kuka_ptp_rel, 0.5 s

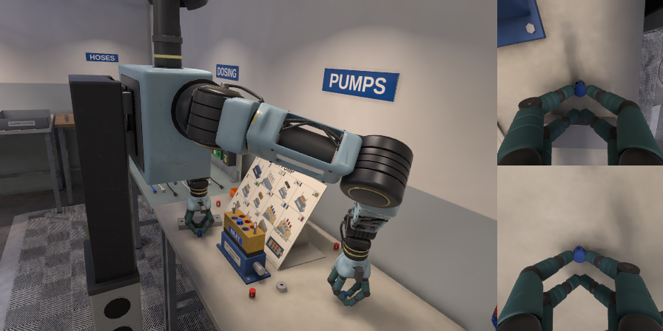R joints 78 51 -123 90 -101 48 -105, 432 -295 829, 0 0 -100, 87 -50 0, 12, tips 19 -15 130, 19 13 130, -19 6 127, -19 -6 127. L joints 60 57 -126 131 -149 62 -95, 199 195 829, 0 0 -100, -98 18 0, 13, tips 19 15 130, 19 -15 130, -19 -8 128, -19 7 128. Torso joints 806. Base. Camera -144 -723 1410, 48 82 -32, 87 -49 5

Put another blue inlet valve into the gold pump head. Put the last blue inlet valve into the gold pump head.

R: PTP_REL {A1 2.92, A2 2.64, A3 0.45, A4 3.97, A5 -0.03, A6 2.86, A7 0.34}
R: GRIP(0.0)
R: SET_thumb({thumb_x 0.0, thumb_y -4.0, thumb_z 2.9})
R: SET_index({index_x 0.0, index_y 5.7, index_z 4.3})
R: SET_middle({middle_x 0.0, middle_y 7.0, middle_z 5.4})
R: SET_ring({ring_x 0.0, ring_y -6.3, ring_z 5.4})
L: PTP_REL {A1 2.33, A2 2.51, A3 0.49, A4 4.55, A5 1.78, A6 2.65, A7 -0.96}
L: GRIP(0.0)
L: SET_thumb({thumb_x 0.0, thumb_y -0.5, thumb_z -0.1})
L: SET_index({index_x 0.0, index_y 0.5, index_z 0.3})
L: SET_middle({middle_x 0.0, middle_y -1.0, middle_z 1.2})
L: SET_ring({ring_x 0.0, ring_y 0.8, ring_z 1.3})
